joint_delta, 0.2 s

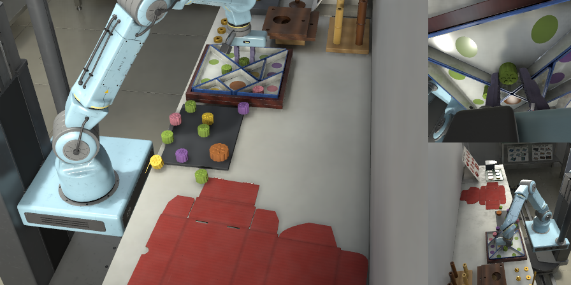R joints -22 29 32 93 -37 76 -53, 427 356 38, -1 -1 -100, 100 0 -1, 32. Torso joints 290. Camera 694 -1077 942, -19 75 -64, 98 20 -6

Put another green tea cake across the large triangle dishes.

R501490502487498525485506
